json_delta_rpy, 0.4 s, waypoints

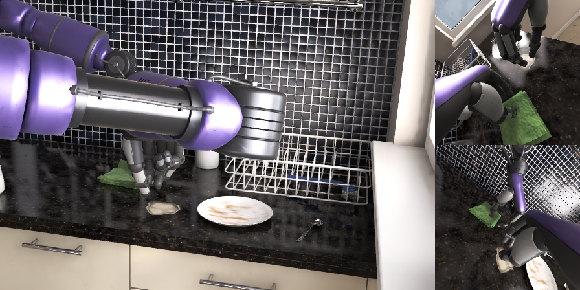R 650 213 66, 13 11 -98, 76 63 18, 23, tips 26 57 218, 41 106 219, 11 106 219, -17 70 115, -37 68 104. L 723 382 31, -9 12 -99, -57 81 15, 38, tips 26 -49 218, 42 -114 220, 11 -114 220, -17 -70 115, -37 -68 104. Camera -12 -1170 614, 52 81 -27, 85 -53 4

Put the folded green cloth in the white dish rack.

{"right": {"position": {"x": -0.3, "y": 0.0, "z": 0.5}, "thumb": {"thumb_x": 0.3, "thumb_y": -0.9, "thumb_z": -0.4}, "index": {"index_x": 0.2, "index_y": 0.7, "index_z": 0.0}, "middle": {"middle_x": 0.0, "middle_y": -0.1, "middle_z": -0.1}, "ring": {"ring_x": -0.4, "ring_y": 0.5, "ring_z": -0.8}, "little": {"little_x": 0.0, "little_y": -0.1, "little_z": -1.0}}, "left": {"position": {"x": -4.0, "y": 5.4, "z": -1.2}, "rotation": {"roll": -0.1, "pitch": 0.0, "yaw": 0.1}, "grip": 0.13, "thumb": {"thumb_x": 0.2, "thumb_y": -6.6, "thumb_z": 0.0}, "index": {"index_x": 0.0, "index_y": 9.9, "index_z": 0.0}, "middle": {"middle_x": 0.0, "middle_y": 9.5, "middle_z": 0.0}, "ring": {"ring_x": -0.1, "ring_y": 0.1, "ring_z": 0.0}, "little": {"little_x": 0.4, "little_y": 0.0, "little_z": -0.1}}}
